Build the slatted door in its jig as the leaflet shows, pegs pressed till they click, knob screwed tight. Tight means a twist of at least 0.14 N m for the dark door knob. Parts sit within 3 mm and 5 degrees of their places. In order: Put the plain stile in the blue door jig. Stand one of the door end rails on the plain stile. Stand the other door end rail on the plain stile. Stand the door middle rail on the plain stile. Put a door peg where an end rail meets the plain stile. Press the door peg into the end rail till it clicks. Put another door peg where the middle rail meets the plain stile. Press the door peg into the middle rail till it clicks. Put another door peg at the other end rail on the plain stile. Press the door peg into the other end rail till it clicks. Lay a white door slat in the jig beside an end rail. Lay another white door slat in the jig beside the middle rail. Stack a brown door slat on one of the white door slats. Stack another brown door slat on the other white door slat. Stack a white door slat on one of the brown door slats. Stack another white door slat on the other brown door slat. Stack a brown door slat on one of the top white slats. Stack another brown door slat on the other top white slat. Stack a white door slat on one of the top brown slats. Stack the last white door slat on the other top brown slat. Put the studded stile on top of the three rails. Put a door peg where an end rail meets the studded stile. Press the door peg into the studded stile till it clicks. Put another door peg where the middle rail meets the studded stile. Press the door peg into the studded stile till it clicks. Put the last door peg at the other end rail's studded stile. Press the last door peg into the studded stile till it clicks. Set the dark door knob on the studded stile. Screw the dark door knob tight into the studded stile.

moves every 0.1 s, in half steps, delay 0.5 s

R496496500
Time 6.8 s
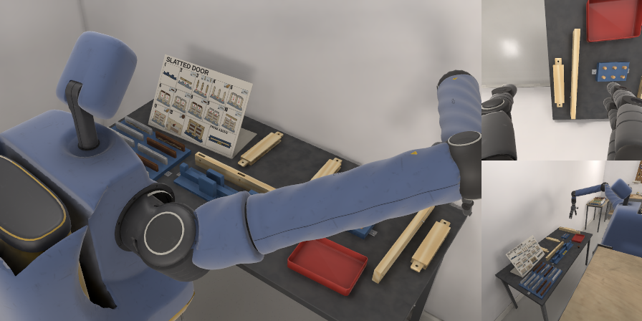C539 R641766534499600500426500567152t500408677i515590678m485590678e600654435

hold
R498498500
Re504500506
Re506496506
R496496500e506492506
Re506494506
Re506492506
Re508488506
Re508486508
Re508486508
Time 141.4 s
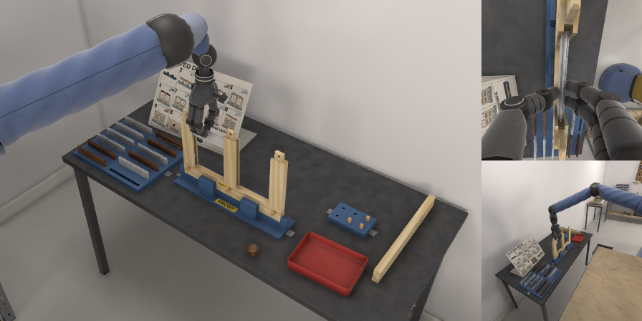C539 R469776615495599490440490421005t500486676i515513678m485513678e458645524

R498534500
R496522500
R496508500
R496502498
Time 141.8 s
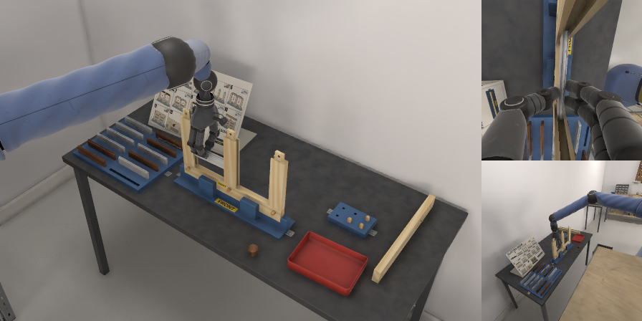C539 R469795615495599490440489421005t500486676i515513678m485513678e458658526

hold
hold
Rt500510496i500492497m500491497
Rt500504499i500497499m500497499
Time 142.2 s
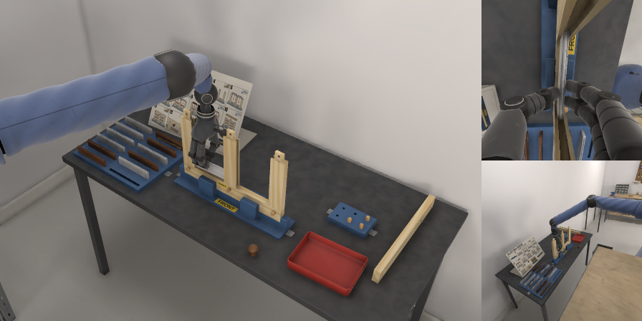C539 R469805615496599491440490421005t500486676i515513678m485513678e457665527

Rt500499500i500501500m500501500
Rt500498500i500502500m500502500
Rt500497500i500503500m500503500
Rt500497500i500504500m500504500
Rt500497500
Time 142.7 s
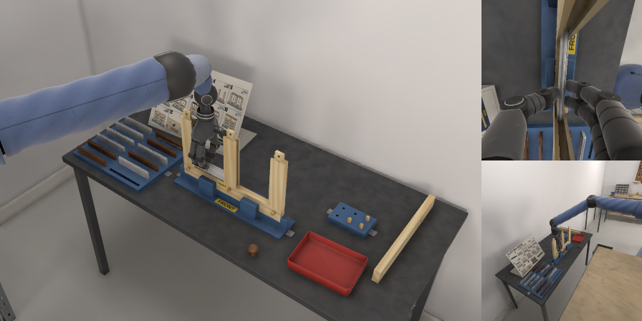C539 R469805615496600491440490421006t500485677i515514678m485514678e458665527

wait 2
Ri500501500m500501500
R498492500
R498472500
R494450496
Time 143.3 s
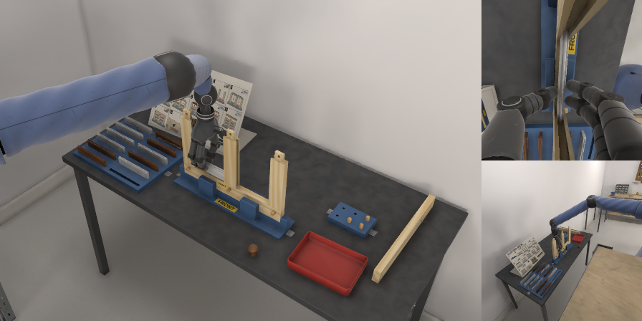C539 R469805615496599491440490421015t500480677i515518678m485518678e458665527

R484442482
R470448464
R452466438
R436480420e536480434
R430492422e530488442
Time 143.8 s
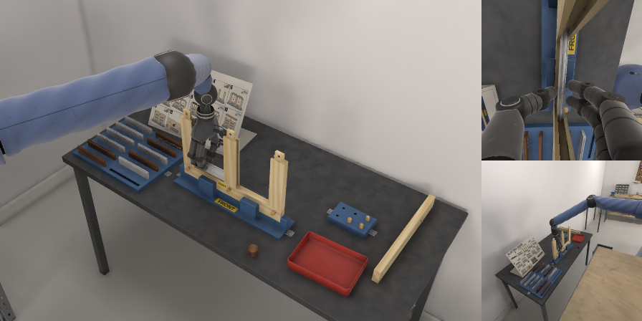C539 R469802615496599491440490421016t500480677i515519678m485519678e458662526

R430494444e518498464
R416506484498502502500e500510502
R398516520
R390522554500502502500
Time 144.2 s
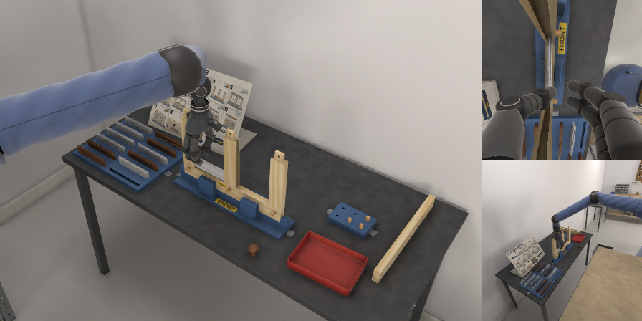C539 R464794608496600491440491420016t500480677i515519678m485519678e463657518

R394520574
R400520584500500502500e446528594
R404520588
R406522590
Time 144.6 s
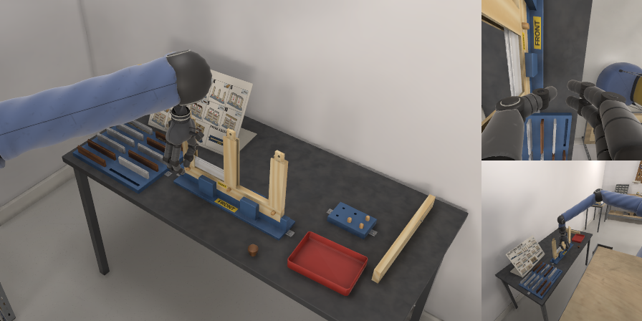C539 R446794597496600492440491421016t500480677i515519678m485519678e466656513

R404526588502500500500
R406522588504500500500
R410524582e426536578
R426532568504502500500e434534564
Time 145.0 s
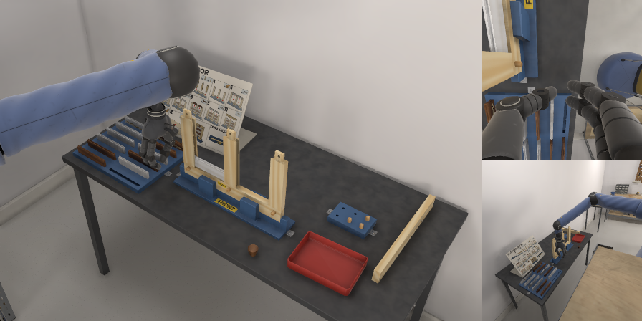C539 R426799613495599491439490421016t500480677i515519678m485519678e455661531

R446540548
R474538524
R490532508
R498518500
